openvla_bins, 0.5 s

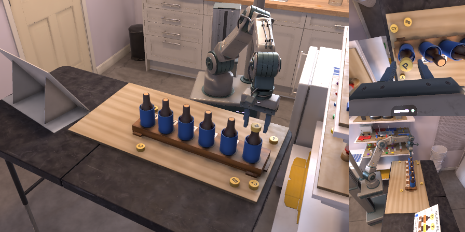R 268 33 1098, 1 82 57, -87 -27 40, 55. Base. Camera 851, -1 -81 -58

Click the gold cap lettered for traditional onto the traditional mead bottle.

144 98 127 128 128 128 127 128 128 128
